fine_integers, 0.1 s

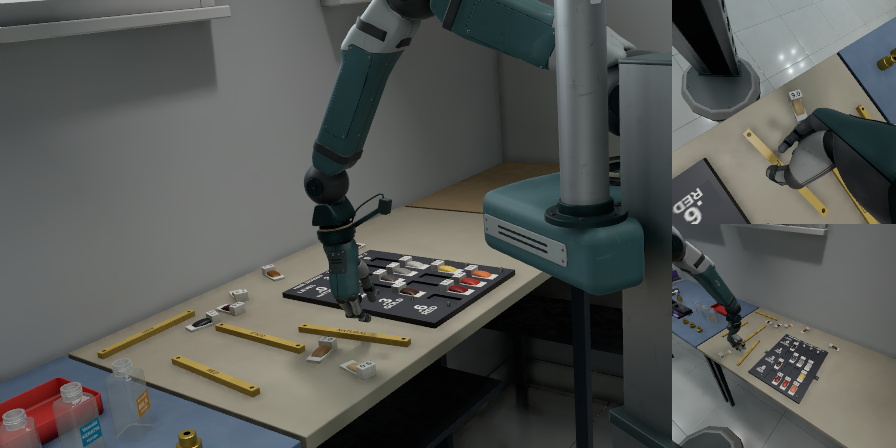R 443 258 71, 35 -48 -80, -59 54 -59, 13, tips 16 27 124, 15 67 125, 7 43 74. Base. Camera -780 707 582, 92 -30 -26, -34 -93 -11
44331,25837,7137,-10972,26273,-9221,1305,1569,2702,12431,1548,6692,12539,670,4321,7379,0,0,0

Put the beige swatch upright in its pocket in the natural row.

40359,28044,6845,-16261,24494,-9247,1332,1598,2757,12435,1539,6635,12546,666,4350,7398,-16,0,1
